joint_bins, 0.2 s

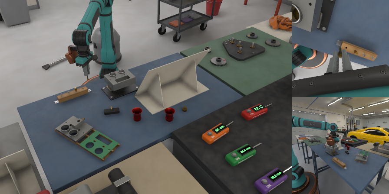R joints 15 -11 108 0 82 107, 530 -130 139, 0 -1 -100, 85 -53 1, 10. Base. Camera 1912 -7 1030, -77 12 -62, 16 99 0

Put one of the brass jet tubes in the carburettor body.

106 124 124 127 136 172 1 128 128 128
